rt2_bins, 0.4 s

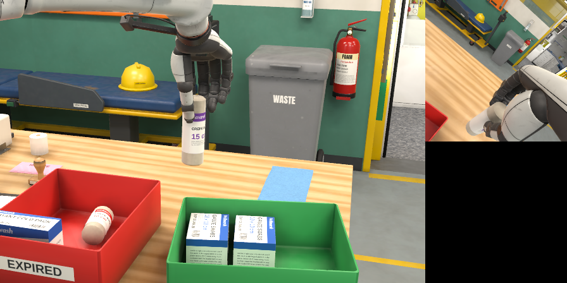R 402 590 287, -1 9 -100, -10 99 9, 32, tips 21 37 176, 29 90 178, 6 91 177, -18 86 172, -39 90 155. Camera 721 -496 615, -23 91 -34, 97 25 2

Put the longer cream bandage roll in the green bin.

0 192 82 122 128 129 128 223 128 128 128 128 128 128 128 128 128 128 128 128 128 128 128
